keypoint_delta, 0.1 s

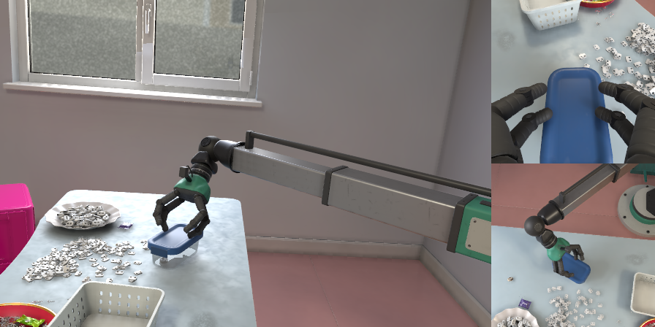R -139 468 1075, -28 70 -65, -92 0 39, 63, tips 18 -39 141, 18 39 141, -18 37 140, -18 -36 140. Camera 553, 2 26 97, 100 -8 0

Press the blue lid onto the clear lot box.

R500499504493492495501492492t500500500i500500500m500511503r500483504
